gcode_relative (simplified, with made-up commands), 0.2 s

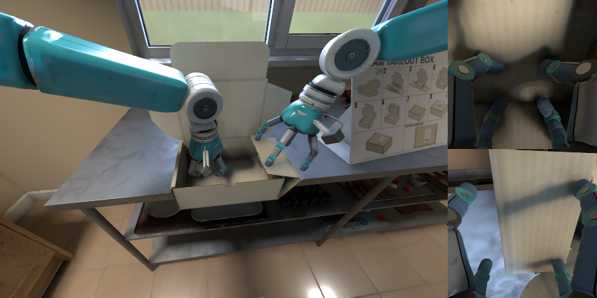R 429 -187 86, 3 29 -96, 72 66 22, 116, tips 0 -65 123, 69 0 123, 0 65 123, -65 0 123. L 465 -4 17, 16 0 -99, -69 71 -12, 55, tips 0 33 121, 34 0 121, 0 -35 123, -35 0 123. Base. Head -7 39. Camera 160 -11 326, 77 -10 -63, -13 -99 0

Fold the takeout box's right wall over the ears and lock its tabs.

T1 G91 G1 X0.2 Y0.9 Z-4.6 A6.1 B0.2 C-0.1 S113.4
T1 M100 (thumb) 0.0 3.5 0.0
T1 M100 (index) -4.2 0.0 -0.3
T1 M100 (middle) 0.0 -2.8 0.0
T1 M100 (ring) 2.8 0.0 0.0
T2 G91 G1 X0.0 Y0.0 Z0.0 A0.0 B0.0 C0.0 S57.5
